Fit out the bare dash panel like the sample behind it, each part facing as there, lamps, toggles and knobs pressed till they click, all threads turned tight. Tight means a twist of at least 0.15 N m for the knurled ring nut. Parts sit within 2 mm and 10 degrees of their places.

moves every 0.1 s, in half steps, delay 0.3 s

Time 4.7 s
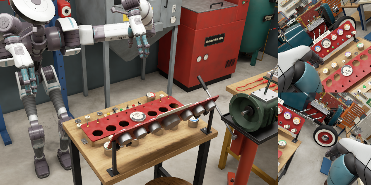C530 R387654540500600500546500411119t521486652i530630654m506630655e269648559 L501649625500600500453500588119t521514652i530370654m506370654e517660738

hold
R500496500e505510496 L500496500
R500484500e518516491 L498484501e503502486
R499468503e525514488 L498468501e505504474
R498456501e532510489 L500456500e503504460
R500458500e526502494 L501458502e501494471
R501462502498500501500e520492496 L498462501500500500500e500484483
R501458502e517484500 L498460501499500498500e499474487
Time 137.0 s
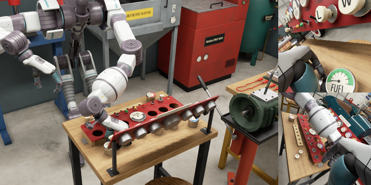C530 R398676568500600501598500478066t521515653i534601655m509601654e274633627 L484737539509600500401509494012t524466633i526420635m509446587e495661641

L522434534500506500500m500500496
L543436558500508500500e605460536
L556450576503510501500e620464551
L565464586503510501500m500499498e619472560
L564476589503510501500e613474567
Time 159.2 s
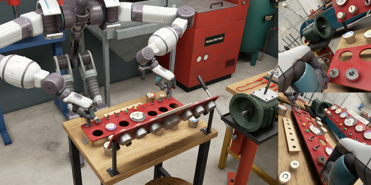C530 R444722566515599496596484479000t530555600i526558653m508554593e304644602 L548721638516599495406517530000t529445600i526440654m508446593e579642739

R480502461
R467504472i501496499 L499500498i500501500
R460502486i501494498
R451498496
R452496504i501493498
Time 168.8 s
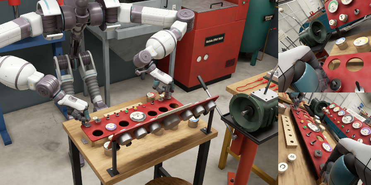C530 R436722563516599497596484479000t530554600i526557653m508554593e299644605 L544720627517598494406518530000t529446600i526440654m508446593e577643727

R514500507i499505502
R515498505 Li500501500
R515498505i499506502
R515500505i498508502
R516500502
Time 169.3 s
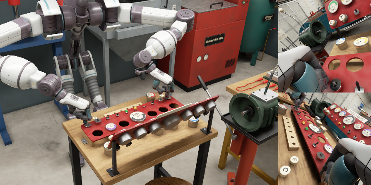C530 R438722566516599497596484479000t530554600i526557653m508554593e299644605 L544720627517598494406518530000t530445600i526440654m508446593e577643727

R516500498i498507502 L501502502
R515498494i498507502
R513500495
R512500493i499505501
R512500491i499503501
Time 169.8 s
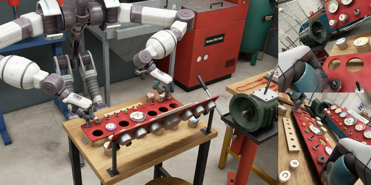C530 R441722567516599497596484479000t530554600i526560654m508554593e302645603 L544720627517598493406518530000t530445600i526440654m508446593e577643727

R511500489
R509500490
R507500491i500501500
R506500489i500499500
R506500487
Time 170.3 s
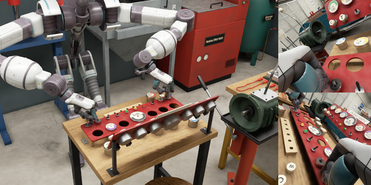C530 R444722565516599497596484479000t530555600i525563655m508554593e304645602 L544720627517598494406518530000t530445600i526440654m508446593e577643727

R503500486i500499500
R501500487
R502500488i500498499
R499502487i500498499e506496498 Li499499500
R497502488i500498499e504494499
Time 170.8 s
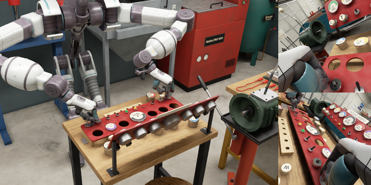C530 R446722562516599497596484479000t530555600i525563655m508554593e307645600 L544720627517598494406518530000t530445600i526440654m508446593e577643727

Li500501500
Li499498501
R497502499
Li500499500
hold
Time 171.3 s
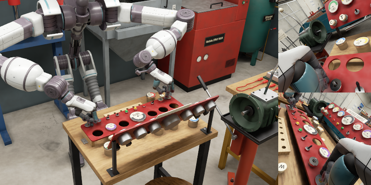C530 R446721560516599497596484479000t530554600i526561654m508554593e307644600 L544720627517598494406518530000t530445600i526441653m508446593e576642727

R499504496
R496504491 Li499498500
R496504489i499500500
R494502490 Li499497501
R492502490i500499499
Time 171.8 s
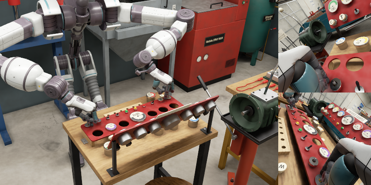C530 R446721559516599497596484479000t530554600i526560654m508554593e308645600 L544721627517598494406518530000t529446600i526441653m508446593e576643727

R490502491
R491502493i500498499
R491502493i500499499
R489502494
R488502496
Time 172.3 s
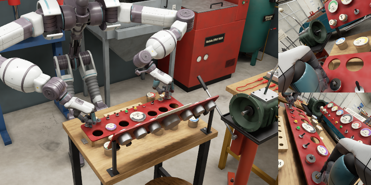C530 R444721557516599497596484479000t530554600i526561654m508554593e307645600 L544720627517598494406518530000t529445600i526440654m508446593e576642727

R488500498
R489500500
R488500503i500501500
R488500503
R489500504
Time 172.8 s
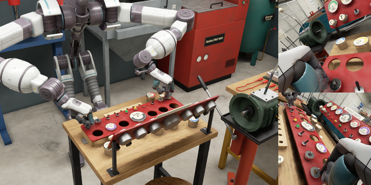C530 R442722555516599497596484479000t530554600i526560654m508554593e305645601 L544720627517598494406518530000t529445600i526440654m508446593e576642727

R490500506i499502500
R490500506i499502500
R490502508i499502500
R491502510i499503500
R494500511
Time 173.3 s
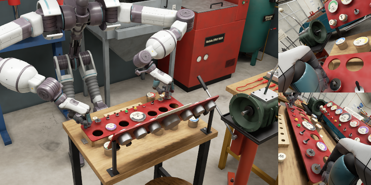C530 R439722556516599496596484479000t530554600i526561654m508554593e303645603 L544720627517598494406518530000t529445600i526440654m508446593e576642727

Li499499500
R502500506i499504501
hold
hold
R502496499 L499494498
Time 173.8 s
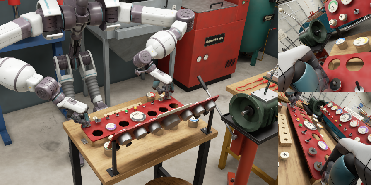C530 R437722557516599496596484479000t530554600i526561654m508554593e301645604 L544721627517598494406518530000t529446600i526440654m508446593e576643727

R501486497 L496486495i499498501
R506468500500506500500e501478497 L491476499
R510454504500512500500i500501500e499472498 L487472505i500501500
R517458517501524502500i500499500e500490500 L479478513
R525470525501534502500e502508499 L474486515503500501500
R532480526498538501500i500499500e513524495 L470494516
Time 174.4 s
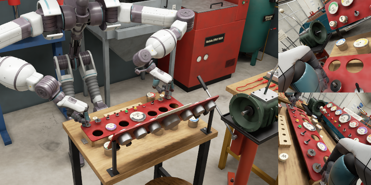C530 R437719557516599496596484478000t530554600i525562654m508554593e301644604 L543718626517598494406518530000t529445600i526439654m508446593e576642727

R535486527498542501500e518536491 L472504516
R543488532500550500500e535552484 L484510509501500502500
R549498541500560500500 L495526504
R556508544498568501500 L500528500
R560524547498572501500 L500532500
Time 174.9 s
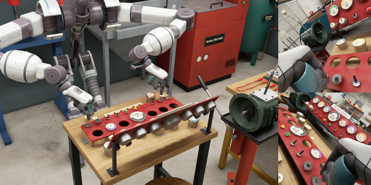C530 R444711562513599492586485452000t530555600i526560654m508554593e302646603 L537714630516598494406517530000t529445600i526440654m508446593e576641725

R551534540498560501500 L512524491
R535540527496540501500e582536474 L527512476
R514540514499520503500 L527502465e498492490
R504538505 L517502457
R499526486 L498502451
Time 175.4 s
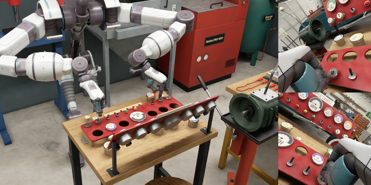C530 R457714573508599487547485413000t530554600i526560654m508554593e323660594 L537721630516599495406516530000t529445600i526440654m508446593e576644724

R498518462 L482502455
R491506452 L468502470
R479502459 L460502486i501506498
R465500473e467488509 L452498500i501507498e487500468
R458500487e460486512 L448494510i501508498
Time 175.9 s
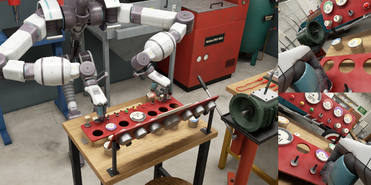C530 R459722570506599486540485409000t530554600i526559653m508554593e328663593 L540721620516599495406516530000t530445600i525436655m508446593e574644717

R458500504 L458490530i501507498
R463500521 L477490555
R470498533i501497499 L511496560i500499500
R476494542i501496499 L543508549e519496564
R498490548i501495498 L557512518e513494549
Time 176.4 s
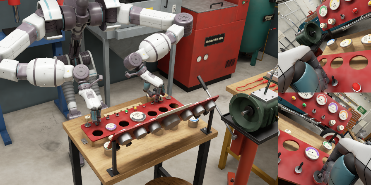C530 R451722565506599486539485409000t530555600i525562654m508554593e321661595 L530721620516599495406517530000t529445600i526442653m508446593e572644712

R527490552 L551508488i500499500e504494522
R554498532i500499500 L535502464e499496496
R565510500i499502501 L521502455e492498475
R550514469 L500502451i500499501
R524508452500500500500 L480500456
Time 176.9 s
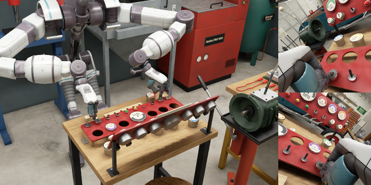C530 R450720576507599486540484410000t530555600i526557652m508554593e322662595 L539721628516599495406516530000t529446600i526441653m508446593e576643724

R493504449e494490500 L467502470i500503499
R477502458 L457502485i500503499
R465502473 L454500499
R459502488 L451496507e491498473
R459500506 L458492530i501509498
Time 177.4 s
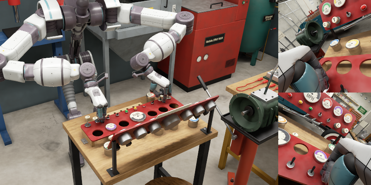C530 R458722568506599486540485409000t530555600i526561654m508554593e327662593 L538721619516599495406516530000t530445600i525433656m508446593e573644715

R461500520i501496499 L475488555i501509497
R468498532 L508496564
R476494542i501494498 L543508549i500501500e519494564
R498492548i501493498 L557512518i500499500
R527490552i501494498e532500487 L552508486
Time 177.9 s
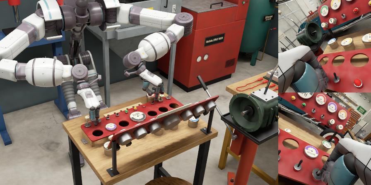C530 R450722566506599486539484409000t530555600i525564655m508554593e320662596 L529720623516599495406517530000t529445600i526439654m508446593e573644715

R550498534i500499500e554506478 L533504465
R562508499i500501500e566512478 L519502456
R550514469e550510484 L499502453i500499501
R524510452i500499500e523500493 L480500456i500501500
R495504450i500499500e494494500 L466502468i501503499
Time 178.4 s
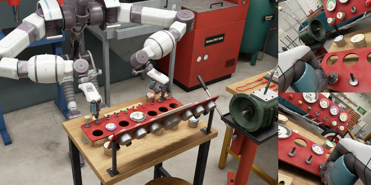C530 R452720577506599485540484410000t530554600i526559653m508554593e322662595 L540721627516599495406516530000t529446600i526440654m508446593e576643724

R477502458i500499500e477496507 L459502484i501503499
R465502471i500501500e466494512 L454500497
R458502487e458492514 L451496507
R457500504 L457492528i500510497
R461500520i500499500 L475490555i500507498
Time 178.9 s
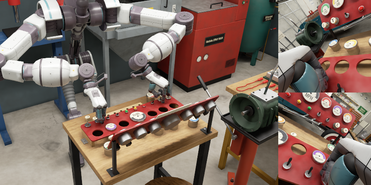C530 R457722566506599486540485409000t530555600i526561654m508554593e325662594 L536721618516599495406516530000t530445600i525431656m508446593e573644714

R468496534 L508496564i500504499
R477492544i500497499 L543506549i500501500e519496564
R498490548i501495498 L559512517e512492547
R525492552i501495498 L552510486
R549498532i500499500e556508480 L533504465
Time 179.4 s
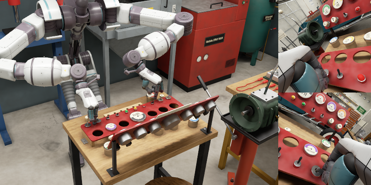C530 R448722567506599486539484409000t530555600i525563655m508554593e318661597 L530720627516599495406517530000t530445600i526440654m508446593e574644718

R562510499i500502501e564508477 L517502457
R552512468i500502501e551504482 L499502453
R524510452i500501500e523500493 L482502455
R495504450i500499500 L467502470i501505499
R475502458 L457502485i501506498
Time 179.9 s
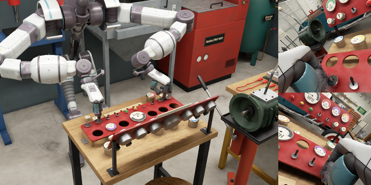C530 R457721575506599486540484410000t530554600i526560654m508554593e328663593 L541721624515599495406516530000t529445600i525437655m508446593e575643721

R466502475 L452500498i501507498
R458502487 L451496507i502511497
R458502504 L458492530i502511497e496496491
R461502520i500497499 L477488555i501505498e506492521
R468498532 L509494561i499500500e516494550
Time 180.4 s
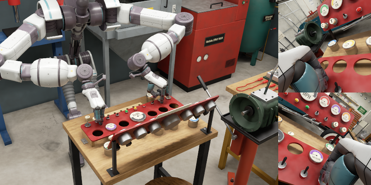C530 R455722565506599486540485409000t530555600i526562655m508554593e323662595 L533721618516599495406516530000t530445600i525437655m508446593e572645713

R475494540 L543508548i499499500e519500564
R484494535 L548512528e514500552
Ri500495499 L526508511
R497500503i500498499 Li500499500
Ri500499500
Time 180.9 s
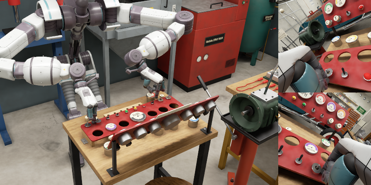C530 R446721571506599486539484409000t530555600i526561654m508554593e316662598 L534721630516599495406517530000t529446600i526441653m508446593e576644724

L499500498
hold
hold
hold
R520496524e524500490 L516500487
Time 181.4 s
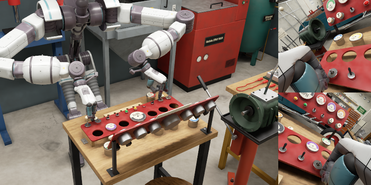C530 R446721572506599486540485409000t530554600i526560654m508554593e316662598 L536721630516599495406516530000t529446600i526440654m508446593e576644724

R540494542e546506481 L530500473
R560502526498500501500e562512477 L530502462
R563512490e563514479 L515502457i500498501
R542512460e538504487 L493502455497500499500
R512510448e509500496 L476502462
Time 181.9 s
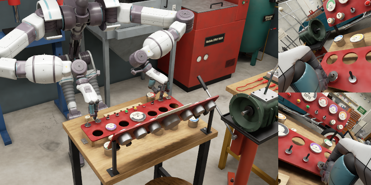C530 R450720576507599486540484410000t530555600i526560654m508554593e320662596 L539721628516599496406516530000t529446600i526441653m508446593e576643725

R485502452e480492504 L462500476i500503499
R471502464499500498500 L457500489i501506498
R458502476 L452496504i501507498
R454502493i500498499 L451492517i501508498
R455502512 L463490543i500507498
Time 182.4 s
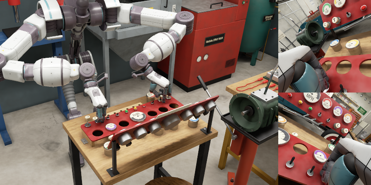C530 R458722568506599485540484410000t530555600i526561654m508554593e326662593 L537721619516599494406517530000t530445600i525433656m508446593e573644715

R463500526i500497499 L487490564i500506498e512494534
R472498537 L524502559i500501500e519490557
R483494543i501494498 L552510538
R509490548i501494498 L558510505i500499500
R536492548i501494498e541504484 L547506477
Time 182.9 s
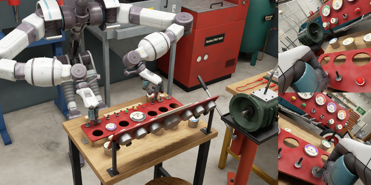C530 R448722567507599485539483410000t530555600i525566655m508554593e318662597 L529720625516598494406517530000t529446600i526441653m508446593e573644716

R558504520i500498500e561506475 L527504459
R561512486i500500501 L510502455i500499500
R540512460i500499500 L492502458
R512506450i500501500 L477502464
R485502452i500501500 L463500478i500501500e489498461
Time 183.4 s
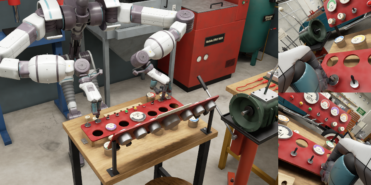C530 R455721577506599485540483410000t530555600i526559654m508554593e327663594 L541721626516599495406517529000t529446600i526439654m508446593e575644723

R471500464i500499500 L453498491i500502499
R458502476i500500501 L449496503i501506498
R454502493i500495499e458490514 L450494516i502512497
R457502511i500496499e460488514 L461492543i502515495
R464500527i501495498 L485490564
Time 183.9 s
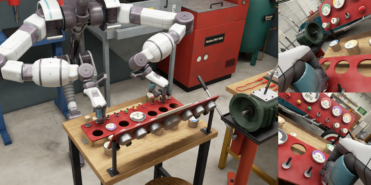C530 R456722566506599485540484410000t530555600i525563655m508554593e324663594 L535721618516599494406517530000t530445600i525430656m508446593e573644714

R471496540i500496499 L524500559i500501500
R481494544i501492498 L552512539i500498501e519496564
R509492548 L558514505
R538494545i500497499e541506484 L547506477
R558502520i500501500e562508477 L527502459
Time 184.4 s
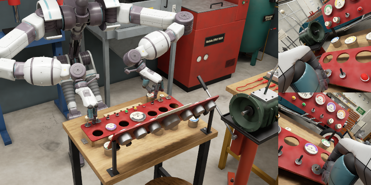C530 R447721569507599485539483410000t530555600i525564655m508554593e317661597 L531720628516598494406518530000t529447600i526442653m508446593e574644719

R559512487i500501500e565508478 L510500455
R541512462 L492502458500500500500
R512506450 L477502464i500504499
R485500452 L465500477i500505498
R473500464 L455500490i501507498
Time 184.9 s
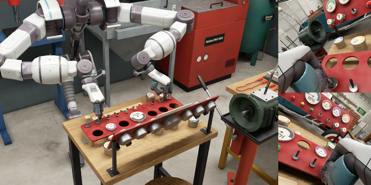C530 R458722575506599485540484410000t530554600i526559654m508554593e329664593 L541721623516599495406517530000t530445600i526437655m508446593e575643721

R461500477i499502501 L449498503e490500470
R454502493 L449496518i501508498
R455500512i500498500 L463492543i501508497
R464500527i501496499e464492512 L487490564i500504498
R472496537e474492510 L524500559i500501500
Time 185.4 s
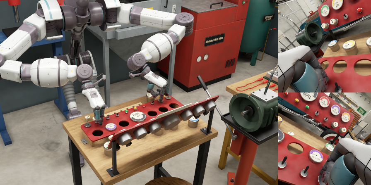C530 R454722565506599485540484410000t530554600i525563655m508554593e322663595 L533721618516599494406517530000t530445600i526438654m508446593e572644713

R483494543i501492498e483494507 L551512540
R509492550e509502496 L542512518
R536494548e539508484 Li500499500
R555502519e560512478 Li500499500
R559510487i500501501e558512479 L499500498i500498501
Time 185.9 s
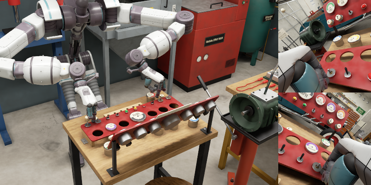C530 R447721573506599485539483410000t530555600i526559654m508554593e317662597 L536721631516599495406517530000t530445600i526442653m508446593e576644725

R541510462e538506487 Li500501500
R516506453e509498496 Li500501500
R488502453 Li499500500
R473500464 Li499500500
R461502477 Li500501500
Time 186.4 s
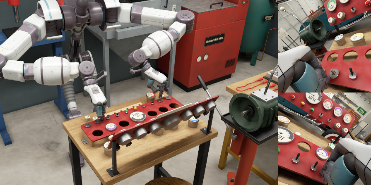C530 R458722572506599485540484410000t530555600i526560654m508554593e328663593 L537721631516599495406517530000t530445600i526440654m508446593e576644725

R456504492 Li500501500
R457504511 L498500501
R463502526i500494498
R470498538e474492510
R478496541i501493498
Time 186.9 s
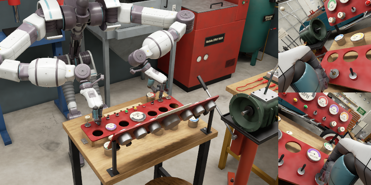C530 R453721565506599485539484410000t530555600i526564655m508554593e322662595 L537721631516599495406517530000t529445600i526440654m508446593e576644725

R488496529i501495498
Ri500499500
hold
Ri500499500
Ri500499500
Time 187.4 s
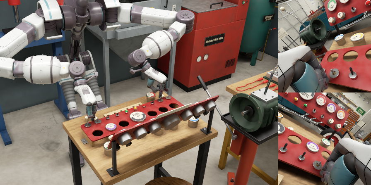C530 R446721572506599485539483410000t530554600i526558653m508554593e316661598 L536721631516599495406517530000t529445600i526440654m508446593e576644725

Ri500501500
hold
R504502500i500500501 L502500495
R507504501 L505500491
R512506502i500500501 L506500489
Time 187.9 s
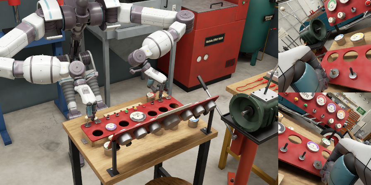C530 R446721572506599485540484410000t530555600i526558653m508554593e316661598 L536721631516599495406517530000t529445600i526440654m508446593e576644725

R511504500502500499500 L506502489
R510504503 L507502491
R509502505i500499500 L510500494
R512502508i500499500 L512500493
R513502506 L512502491
